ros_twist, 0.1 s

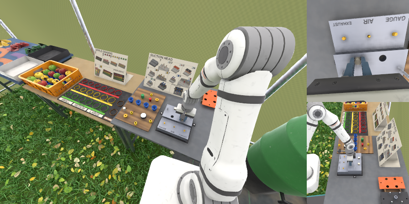R 441 100 77, 0 0 -100, 11 99 0, 18. Base. Camera -3 173 737, 62 19 -76, 29 -96 0

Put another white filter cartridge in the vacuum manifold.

twist: {linear: {x: 0.000, y: 0.000, z: 0.000}, angular: {x: 0.00, y: 0.00, z: 0.00}}
gripper: {position: 0.032}
cmd_vel: {linear: {x: 0.000, y: 0.000}, angular: {z: 0.00}}
